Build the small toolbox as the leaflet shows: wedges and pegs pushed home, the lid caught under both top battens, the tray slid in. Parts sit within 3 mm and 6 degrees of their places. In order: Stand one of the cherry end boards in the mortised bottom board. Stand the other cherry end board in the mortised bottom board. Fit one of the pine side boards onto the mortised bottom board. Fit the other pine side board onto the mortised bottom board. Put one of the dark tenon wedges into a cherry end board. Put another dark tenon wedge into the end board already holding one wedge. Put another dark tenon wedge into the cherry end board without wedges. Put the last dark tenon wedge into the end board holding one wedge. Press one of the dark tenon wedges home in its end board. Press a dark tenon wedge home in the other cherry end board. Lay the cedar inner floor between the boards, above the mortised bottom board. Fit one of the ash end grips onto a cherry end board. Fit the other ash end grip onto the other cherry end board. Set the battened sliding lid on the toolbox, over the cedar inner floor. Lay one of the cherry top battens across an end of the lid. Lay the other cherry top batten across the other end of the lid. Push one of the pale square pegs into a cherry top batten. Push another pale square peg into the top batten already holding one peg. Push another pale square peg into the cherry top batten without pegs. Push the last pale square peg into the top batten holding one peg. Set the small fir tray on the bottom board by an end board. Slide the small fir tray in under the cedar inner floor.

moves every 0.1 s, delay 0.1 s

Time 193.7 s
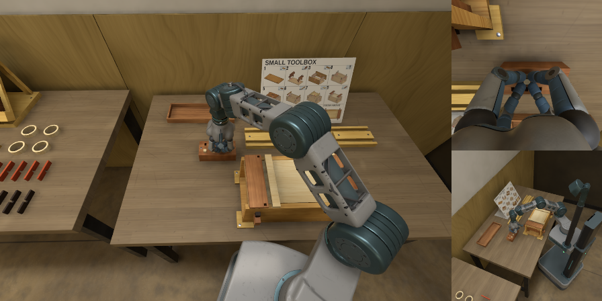C554 R497664372500600500428499569012t500485656i516500657m500516656r484500657e541578318 E522554

R508451495e511482489
R515450490e516481485
R524455484
R531462479
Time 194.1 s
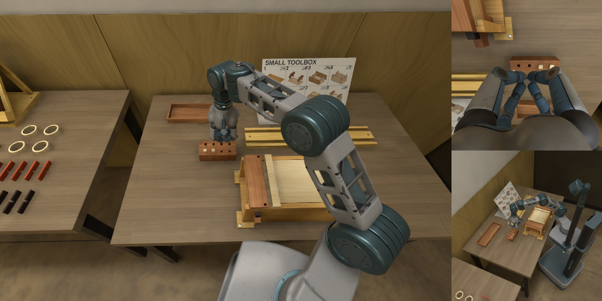C554 R502642369499600501428499569012t500485656i516500657m500516656r484500657e548569311 E522554

R538472474
R543480471
R545489469
R545495469
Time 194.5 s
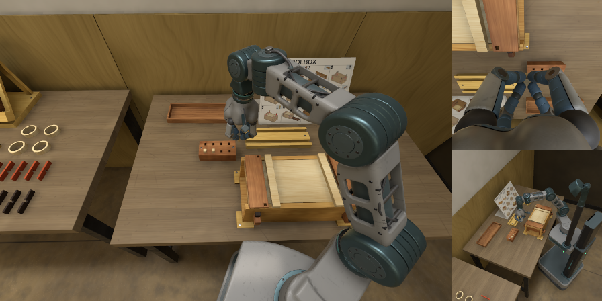C554 R518631358499600501428499569012t500485656i516500657m500516656r484500657e562559297 E522554

R546499469
R546499469
R546499469
R545500469
